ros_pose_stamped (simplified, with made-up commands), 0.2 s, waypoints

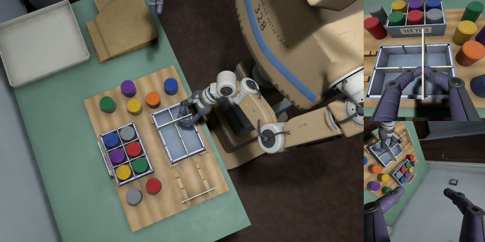R 344 -216 496, 48 70 -53, 34 41 85, 71, tips 0 -44 146, 0 43 147. L 381 5 113, 71 -1 -71, -4 -100 -3, 0, tips 0 5 145, 0 -8 146. Base. Camera 510 270 1315, -10 -20 -97, -89 45 0
right_pose: {position: {x: 0.3444, y: -0.2162, z: 0.4962}, orientation: {x: 0.282, y: 0.828, z: 0.466, w: 0.134}}
right_gripper: {position: 0.0711}
right_thumb: {thumb_x: 0.0000, thumb_y: -0.0444, thumb_z: 0.1463}
right_index: {index_x: 0.0000, index_y: 0.0433, index_z: 0.1468}
left_pose: {position: {x: 0.3807, y: 0.0050, z: 0.1127}, orientation: {x: -0.923, y: 0.026, z: -0.383, w: 0.007}}
left_gripper: {position: 0.0000}
left_thumb: {thumb_x: 0.0000, thumb_y: 0.0048, thumb_z: 0.1453}
left_index: {index_x: 0.0000, index_y: -0.0077, index_z: 0.1464}
base: {forward: 0.0000, left: 0.0000, turn_left: 0.000}

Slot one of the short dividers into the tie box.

right_pose: {position: {x: 0.3447, y: -0.2162, z: 0.4961}, orientation: {x: 0.282, y: 0.828, z: 0.467, w: 0.134}}
right_gripper: {position: 0.0717}
right_thumb: {thumb_x: 0.0000, thumb_y: -0.0442, thumb_z: 0.1463}
right_index: {index_x: 0.0000, index_y: 0.0437, index_z: 0.1468}
left_pose: {position: {x: 0.3811, y: 0.0023, z: 0.1037}, orientation: {x: -0.921, y: 0.031, z: -0.387, w: 0.017}}
left_thumb: {thumb_x: 0.0000, thumb_y: -0.0230, thumb_z: 0.1273}
left_index: {index_x: 0.0000, index_y: 0.0320, index_z: 0.1159}
base: {forward: 0.0000, left: -0.0002, turn_left: 0.000}
